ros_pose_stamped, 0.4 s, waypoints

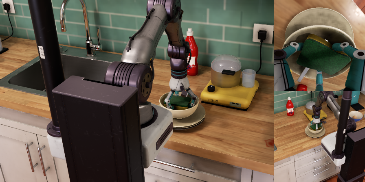R 459 23 72, 0 0 -100, -6 100 0, 61, tips 0 -38 116, 32 19 114, -32 18 114. Camera -749 -479 874, 76 43 -49, 46 -89 -7
pose: {position: {x: 0.4592, y: 0.0233, z: 0.0719}, orientation: {x: 0.031, y: -1.000, z: 0.001, w: 0.001}}
gripper: {position: 0.0611}
thumb: {thumb_x: 0.0000, thumb_y: -0.0378, thumb_z: 0.1164}
index: {index_x: 0.0321, index_y: 0.0185, index_z: 0.1144}
middle: {middle_x: -0.0319, middle_y: 0.0184, middle_z: 0.1142}

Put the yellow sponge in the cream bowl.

pose: {position: {x: 0.4591, y: 0.0233, z: 0.0720}, orientation: {x: 0.031, y: -1.000, z: -0.001, w: 0.001}}
gripper: {position: 0.0858}
thumb: {thumb_x: 0.0000, thumb_y: -0.0492, thumb_z: 0.1237}
index: {index_x: 0.0434, index_y: 0.0254, index_z: 0.1240}
middle: {middle_x: -0.0428, middle_y: 0.0244, middle_z: 0.1232}
